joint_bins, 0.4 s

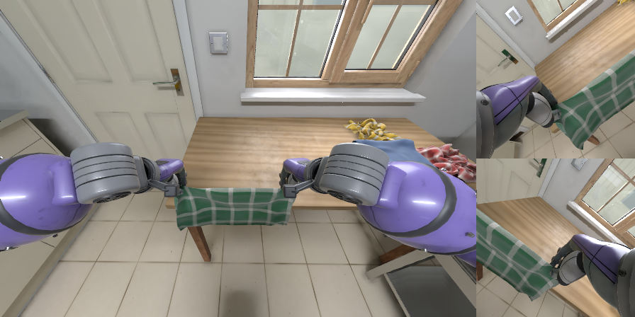R joints 70 49 -49 140 35 -97 62, 429 -134 953, 4 0 -100, 100 9 4, 0, tips 17 44 122, 24 57 126, 4 57 125, -12 52 122. L joints 80 59 -59 141 41 -88 67, 427 158 953, 2 0 -100, -100 8 -2, 0, tips 17 -45 121, 20 -60 125, 4 -58 125, -13 -54 122. Torso joints 424. Base. Head 0 43. Camera 172 0 1311, 73 0 -68, 0 -100 0

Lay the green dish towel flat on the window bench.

105 130 120 120 102 148 126 0 128 128 128 128 128 128 128 128 128 128 128 128 109 128 116 121 100 145 131 0 128 128 128 128 128 128 128 128 128 128 128 128 128 128 128 128 128 128
